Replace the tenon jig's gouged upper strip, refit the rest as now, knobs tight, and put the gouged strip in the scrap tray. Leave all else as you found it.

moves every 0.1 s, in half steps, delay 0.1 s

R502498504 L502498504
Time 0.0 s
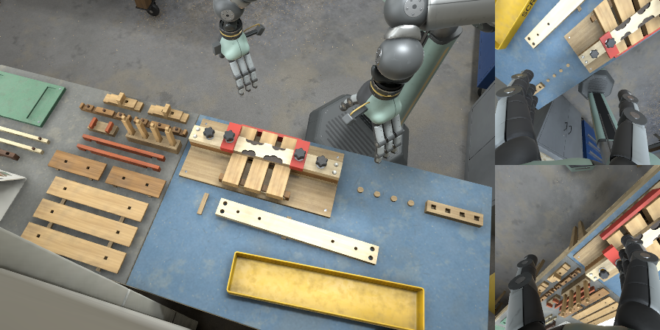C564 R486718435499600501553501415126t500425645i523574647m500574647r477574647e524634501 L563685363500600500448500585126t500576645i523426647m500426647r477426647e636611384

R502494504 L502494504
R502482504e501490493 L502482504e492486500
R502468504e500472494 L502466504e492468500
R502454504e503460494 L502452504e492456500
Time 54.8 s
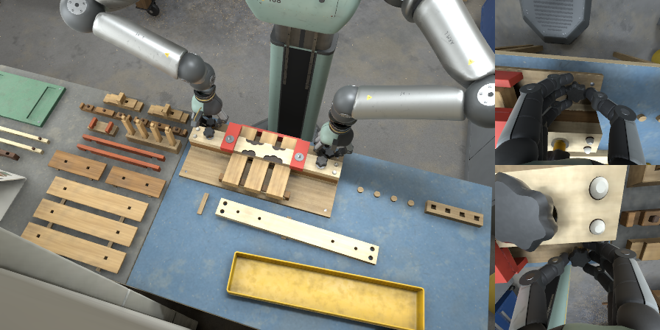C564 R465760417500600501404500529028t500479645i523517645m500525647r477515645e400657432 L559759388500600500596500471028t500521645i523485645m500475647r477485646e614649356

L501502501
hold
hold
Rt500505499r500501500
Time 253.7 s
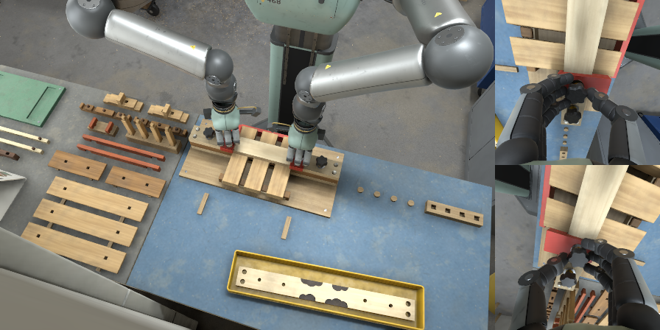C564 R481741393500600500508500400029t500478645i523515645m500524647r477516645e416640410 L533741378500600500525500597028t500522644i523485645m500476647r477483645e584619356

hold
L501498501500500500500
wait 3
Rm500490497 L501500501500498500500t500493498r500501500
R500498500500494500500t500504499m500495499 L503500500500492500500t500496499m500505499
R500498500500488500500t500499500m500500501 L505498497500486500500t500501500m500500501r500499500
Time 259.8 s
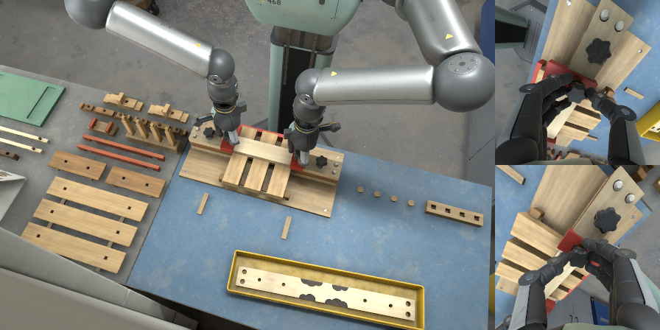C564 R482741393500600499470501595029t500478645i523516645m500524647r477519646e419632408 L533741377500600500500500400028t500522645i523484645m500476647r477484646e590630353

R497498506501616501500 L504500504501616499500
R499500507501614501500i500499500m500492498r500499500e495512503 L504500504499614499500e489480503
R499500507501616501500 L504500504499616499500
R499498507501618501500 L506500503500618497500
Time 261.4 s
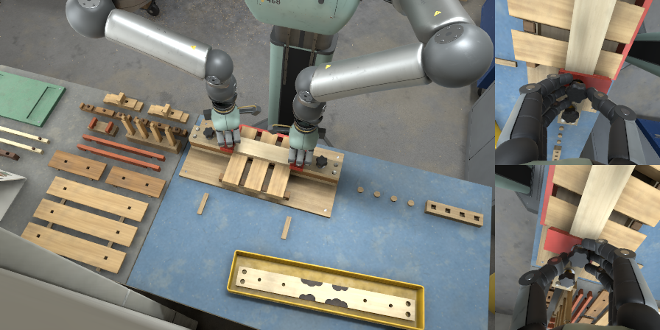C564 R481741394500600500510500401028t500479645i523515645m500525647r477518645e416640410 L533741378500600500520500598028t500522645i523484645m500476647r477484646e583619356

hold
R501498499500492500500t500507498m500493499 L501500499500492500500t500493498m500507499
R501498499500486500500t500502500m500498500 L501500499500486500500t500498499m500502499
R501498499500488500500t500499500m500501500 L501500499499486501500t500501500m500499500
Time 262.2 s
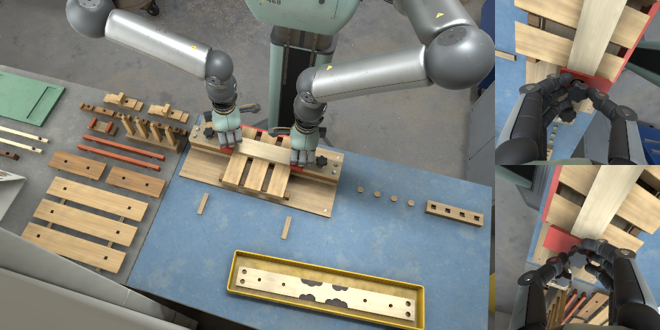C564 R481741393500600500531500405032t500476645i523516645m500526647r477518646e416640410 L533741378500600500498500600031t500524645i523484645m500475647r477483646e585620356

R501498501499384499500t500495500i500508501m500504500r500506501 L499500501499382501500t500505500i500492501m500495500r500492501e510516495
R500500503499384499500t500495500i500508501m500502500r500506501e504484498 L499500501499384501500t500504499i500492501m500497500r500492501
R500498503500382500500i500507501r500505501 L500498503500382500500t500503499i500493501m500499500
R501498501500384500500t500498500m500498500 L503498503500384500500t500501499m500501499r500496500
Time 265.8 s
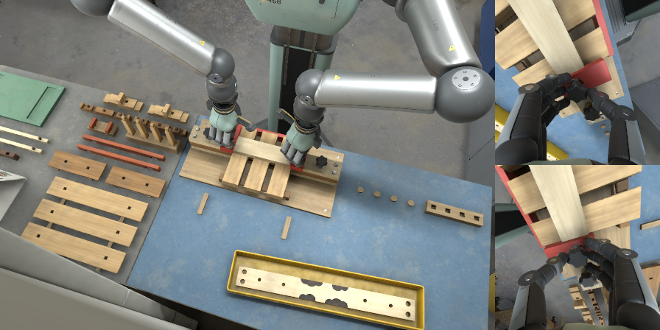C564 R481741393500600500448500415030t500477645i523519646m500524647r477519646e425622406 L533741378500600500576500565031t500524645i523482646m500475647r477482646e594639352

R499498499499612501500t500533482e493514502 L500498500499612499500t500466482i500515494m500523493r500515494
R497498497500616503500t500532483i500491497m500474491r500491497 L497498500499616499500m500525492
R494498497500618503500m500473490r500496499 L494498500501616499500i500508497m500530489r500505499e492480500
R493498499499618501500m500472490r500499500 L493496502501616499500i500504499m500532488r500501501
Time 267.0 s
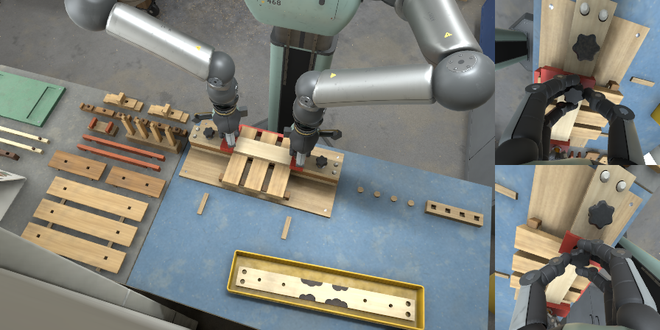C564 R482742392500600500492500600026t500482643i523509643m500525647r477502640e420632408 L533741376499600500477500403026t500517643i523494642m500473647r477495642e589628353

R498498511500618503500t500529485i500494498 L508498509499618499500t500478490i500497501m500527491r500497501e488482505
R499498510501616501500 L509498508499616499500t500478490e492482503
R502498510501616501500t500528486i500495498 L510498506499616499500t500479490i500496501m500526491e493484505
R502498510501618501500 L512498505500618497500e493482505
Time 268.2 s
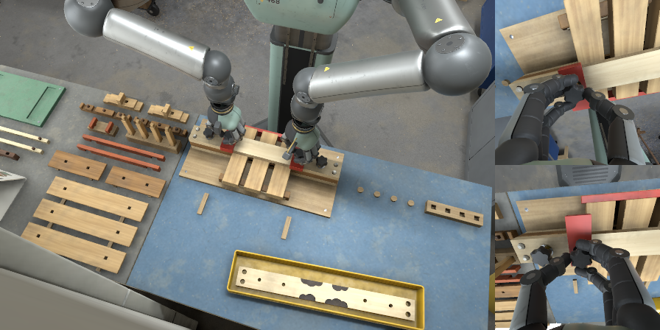C564 R480742393500600500596500472027t500483643i523507643m500527648r477501640e416639410 L532741379500600501418499557026t500518644i523492642m500473647r477492643e585622355

hold
R508498500t500524489m500473490 L510498498t500480491m500525492
R511498499t500511496i500499500m500486497r500500499 L512498495t500491497m500512497
Rt500499500i500501500m500499500r500501500 L512498495t500500499m500500501r500499500
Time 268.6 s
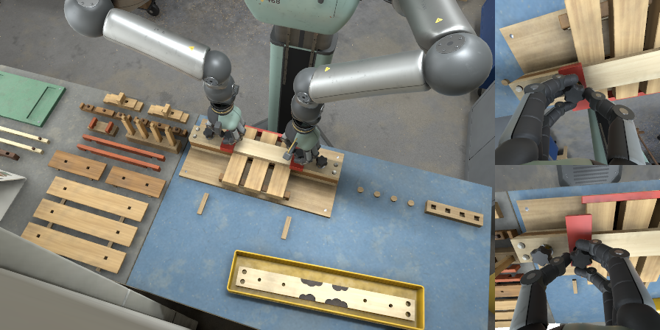C564 R480742393500600500596500472027t500483644i523507643m500527648r477500640e416639410 L532741378500600501418499557027t500518644i523492643m500473647r477493643e585622355

Rm500501500 Lt500500499i500499500m500499500
Rt500500499r500502501 Lt500499499i500498500m500498500r500498500
R507496501t500501499i500502500m500501500r500503501 L508496497t500498499i500497500r500497500
R507484501t500500499i500504501m500502500r500505502 L507486498t500499500i500496501m500497500r500496501
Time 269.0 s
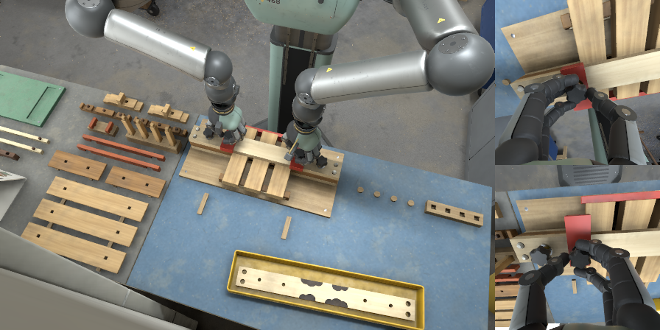C564 R480742393500600501596500472032t500479644i523506643m500528648r477499639e417639409 L533741378500600501417499556032t500523645i523492643m500473647r477492643e586622355

R506468500t500496500i500511502m500505500r500513504 L507470498t500502499i500490501m500494499r500492501
R500444503t500490500i500522502m500507499r500525505e502440510 L511444497t500506500i500482503m500492500r500484503
R490424505t500485500i500528502m500509499r500531505e496416523 L518426495t500511499i500480503m500490500r500481503
R471422509t500485501i500521502m500510499r500525504 L532424488t500513500i500481503m500490500r500480503
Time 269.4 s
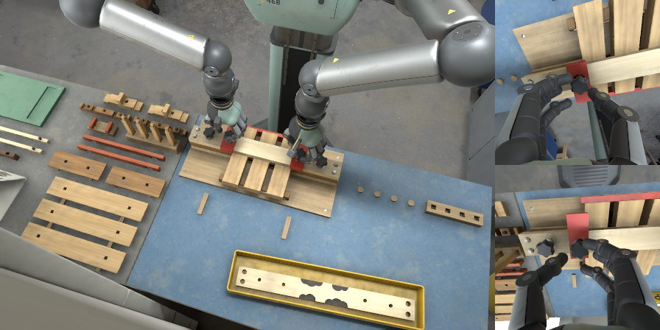C564 R480733393500600500596500472042t500474644i523520645m500533647r477515643e416633411 L534733377500600501417499556042t500527645i523480645m500466647r477482645e589618356

R450430511t500488500i500513501m500509499r500517502 L549430482t500512500i500486501m500491499r500484501
R437440514t500494500e460446572 L555438477m500495499
R436444512t500497500m500502499e463448574 L557442476t500504500i500495500m500498500
R448454510m500499500 L548454479m500501500
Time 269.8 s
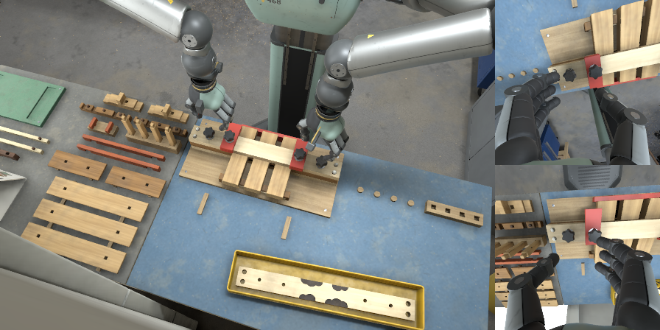C564 R469718395500600500596500472064t500461644i523537646m500543646r477536646e409619423 L544718372499600501417499556063t500539645i523464647m500457646r477464647e605608362

R466468508m500497500 L535468488m500502500
R483484504 L518484495m500503500
Rm500497500 Lm500503500
Rm500497500 Lm500503500
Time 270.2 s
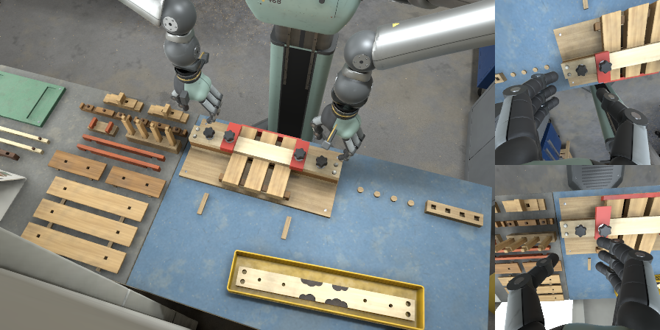C564 R462713396500600500596500472062t500461645i523538646m500541646r477537646e404616434 L551713370499600501417499556062t500539645i523462647m500459647r477462646e616605367

hold
R500498503
hold
hold
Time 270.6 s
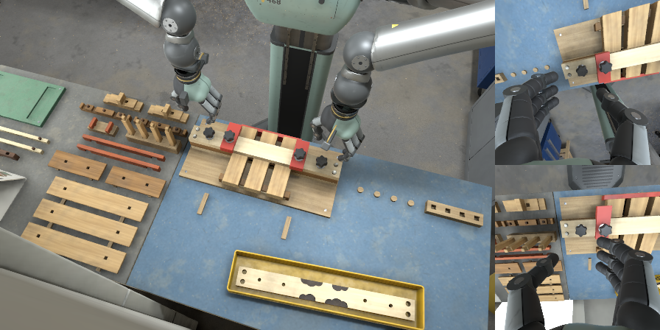C564 R462713396500600500596500472060t500461645i523538646m500538646r477537646e404616434 L550713370500600501417499556060t500539645i523462647m500461647r477462646e616605367

L500498503
hold
hold
hold
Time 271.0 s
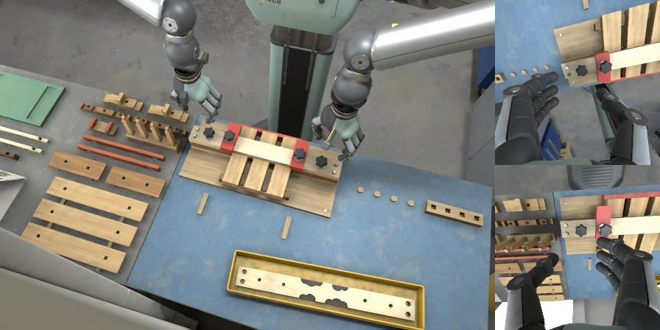C564 R462713396500600500596500472060t500461645i523538646m500538646r477537646e404615434 L550713370500600501417499556060t500539645i523462647m500461647r477462646e616605367

hold
hold
hold
hold
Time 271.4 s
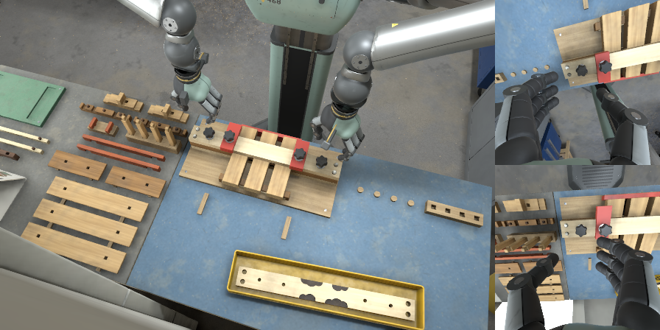C564 R462713396500600500596500472060t500461645i523538646m500538646r477537646e404615434 L550713370500600501417499556060t500539645i523462647m500461647r477462646e616605367

done
